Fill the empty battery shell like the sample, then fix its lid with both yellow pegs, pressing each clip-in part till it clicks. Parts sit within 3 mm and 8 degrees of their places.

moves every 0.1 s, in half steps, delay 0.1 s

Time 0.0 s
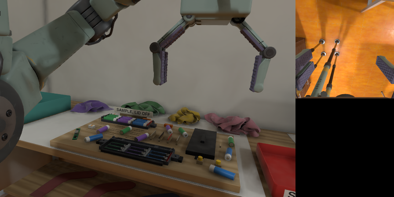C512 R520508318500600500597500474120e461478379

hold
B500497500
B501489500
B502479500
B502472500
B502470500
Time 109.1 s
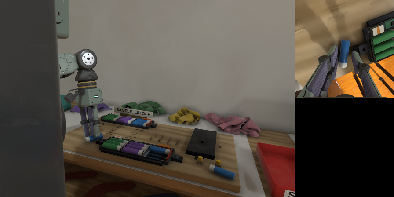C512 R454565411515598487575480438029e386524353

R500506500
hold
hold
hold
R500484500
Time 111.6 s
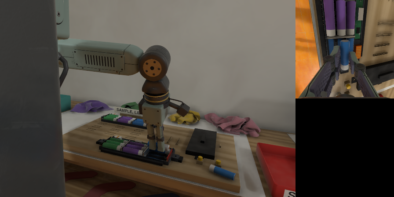C512 R510560385511594531533467588017e413499374

hold
hold
R500504500
R500512500
R500520500
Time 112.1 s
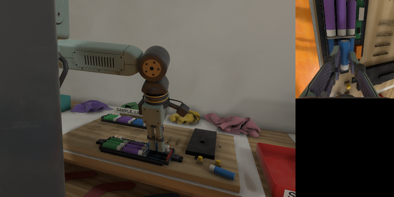C512 R510560385511595531533467589017e413500374

R500522500
R500516500501500498500
R500512497501500498510
R500506500500500500506
R500502500
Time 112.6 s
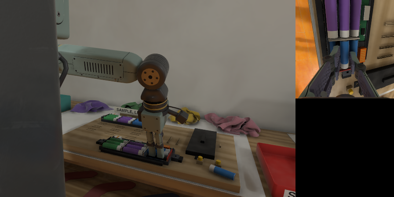C512 R510565385512594531533467588021e413502375

hold
hold
hold
R500492500489500504500
R500484500477500510500
R498482496464500512500
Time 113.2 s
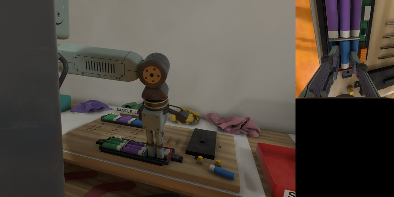C512 R510564385510596526533472590023e413502375

R496488489460500514500
R497498488470500512500
R498506490481500508500
R498512493
R498514499
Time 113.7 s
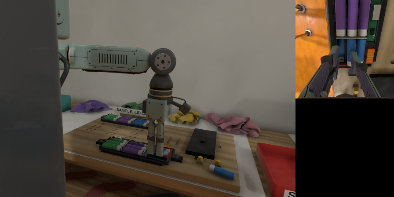C512 R509562383501600502535498594023e418503378

R500512500
R500512500499500502500
hold
hold
R498512499
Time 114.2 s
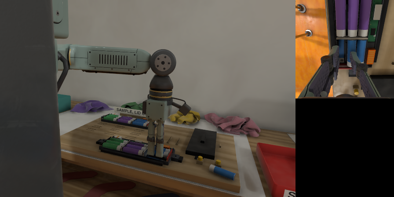C512 R509563382500600501535499594023e419503378

hold
R498510499
R498498499
R501482498499496502500
R511468496500480500500
R522464492500460500500
R534478486500436500500
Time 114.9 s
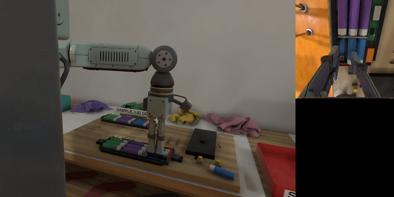C512 R510560382500600501529499596023e419501378

R543494481500420500500
R548500479500410500500
R550500479501406498500
R550500479500404497500e551472507
R550500479500406497500e551496513
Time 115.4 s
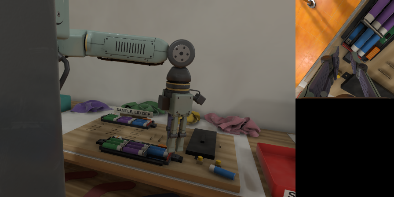C512 R521557377499600501460499592023e431492380

R550500479500406500500e552506516
R550500479500408500500e551496510
R550500479501408498500e551502510
R550500479501406498500e551506510
R549500480500406497500e552494503
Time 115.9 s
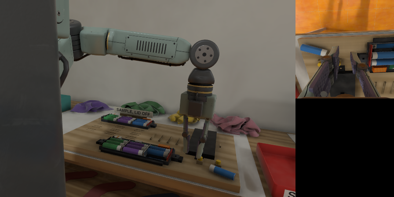C512 R534557372500600500405500531023e445491383

R550500479500406500500e553498504
R550500479500406500500e555508505
R548502479501410498500e550500502
R539502483501422498500
R534502486501436498500
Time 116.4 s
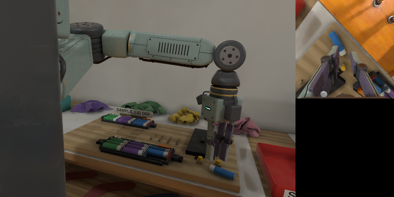C512 R547557366500600500413500451023e459491384

R523510490498456499500
R515514494498472499500
R507512498
R501506498500496500500
hold
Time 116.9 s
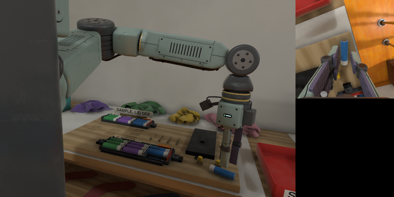C512 R553559364500600500437500422023e465489383

hold
hold
R497508503
R495516506500498500500
R495526506
R500528503
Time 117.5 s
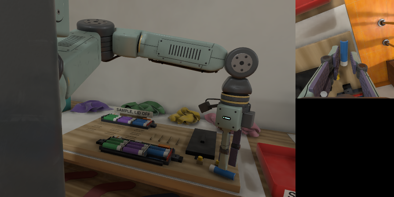C512 R552561364500600500437500422023e464489383

R500522500
R500514500500500500487
R500508500
hold
R500502500
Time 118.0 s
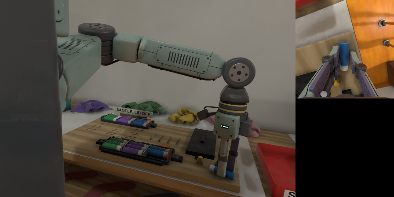C512 R552566365500600500438500422018e465492384

hold
R500502500500500500492
hold
hold
R500486500
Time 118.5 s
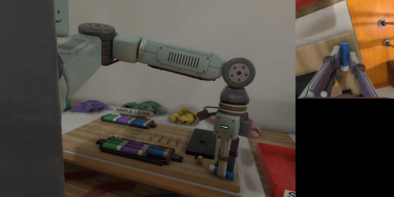C512 R552566365500600500438500422017e465492384

R499470502501502498500
R492456504503516500500
R481458505503534500500
R468472511506556499500
R456490516508576499500
